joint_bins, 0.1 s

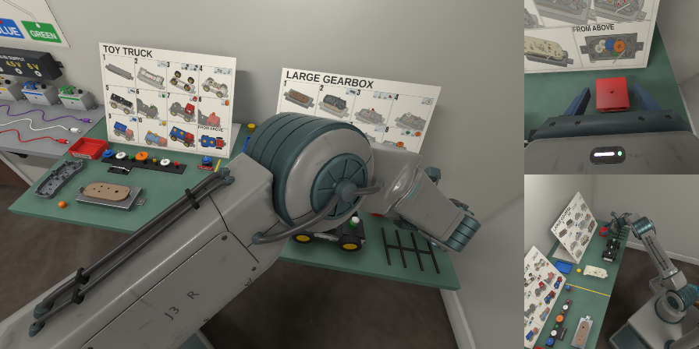R joints 7 64 -28 72 -88 -57 -114, 781 -148 49, 61 43 -67, 58 -82 1, 80. Torso joints 500. Camera 266 -129 550, 51 42 -75, 67 -74 5

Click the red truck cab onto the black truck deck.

128 130 129 126 129 129 128 186 128
